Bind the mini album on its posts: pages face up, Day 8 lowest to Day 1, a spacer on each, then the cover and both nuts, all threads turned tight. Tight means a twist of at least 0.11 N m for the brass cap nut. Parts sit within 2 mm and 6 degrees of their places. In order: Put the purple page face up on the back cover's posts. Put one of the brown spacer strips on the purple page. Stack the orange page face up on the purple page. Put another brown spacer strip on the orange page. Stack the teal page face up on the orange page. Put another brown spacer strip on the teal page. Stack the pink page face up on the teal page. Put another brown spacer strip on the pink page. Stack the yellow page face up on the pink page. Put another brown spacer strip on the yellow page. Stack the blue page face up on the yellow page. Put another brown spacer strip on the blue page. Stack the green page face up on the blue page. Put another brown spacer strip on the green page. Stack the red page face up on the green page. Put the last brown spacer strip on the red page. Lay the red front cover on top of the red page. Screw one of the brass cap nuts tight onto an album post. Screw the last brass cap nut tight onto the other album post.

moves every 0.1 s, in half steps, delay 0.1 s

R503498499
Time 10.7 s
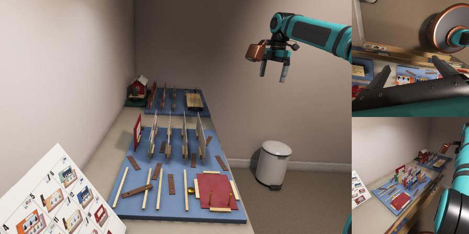C523 R612554498500600500538500408110

B498499502
B494497508
R503498499 B488493516
B481489525
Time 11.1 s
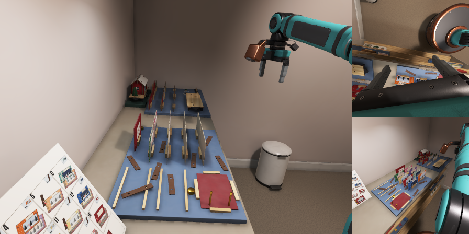C523 R611554499500600500540500408110

B474485533
B469482541
B464479549
B459476556
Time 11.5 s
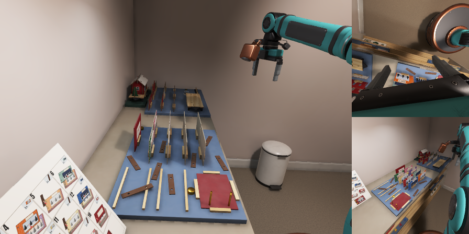C523 R605554504500600500549500413110

B454472562
B450469567
B446467572
B443465576
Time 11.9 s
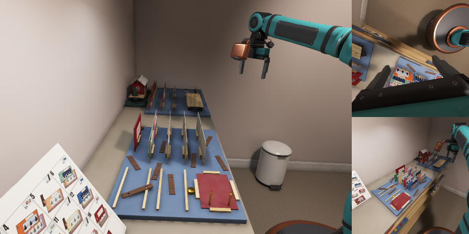C523 R592554511500600500564500423110

B441463580
B439462583
B438461585
B437460586
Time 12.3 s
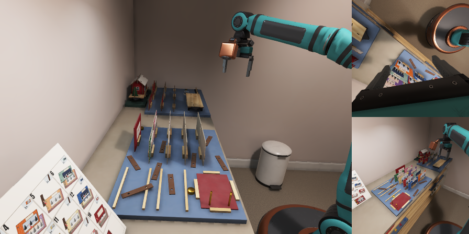C523 R574554517500600500581500441110

B437460585
B437461585
B439461583
B441462581
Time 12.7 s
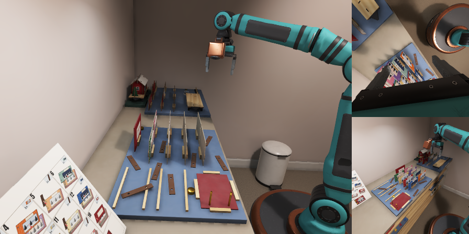C523 R554554519500600500593500463110

B443464577
B446467573
B449469568
B453472563
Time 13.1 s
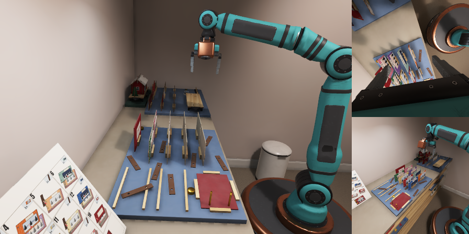C523 R536554516500600500599500484110

B458475557
B463478550
B468481543
B474485535
